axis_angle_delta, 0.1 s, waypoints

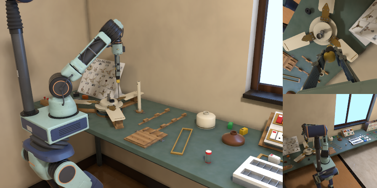R 531 139 262, -3 0 -100, 58 82 -2, 31. Base. Camera -651 -1167 689, 69 65 -31, 67 -74 -3

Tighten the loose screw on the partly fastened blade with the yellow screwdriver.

position: -0.1 0.0 0.0; rotation: 0.00 -0.02 1.00 16.0; gripper: 2.2
